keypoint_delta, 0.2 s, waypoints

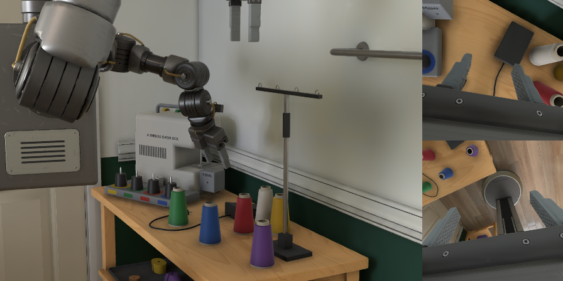R 68 5 1311, 0 100 0, 27 0 -96, 110. L 20 372 1813, 30 87 40, 67 10 -73, 63. Base. Camera 544, 0 17 99, 100 0 0

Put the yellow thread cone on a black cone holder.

R499500500 L529492481503501465527507484 B500500500
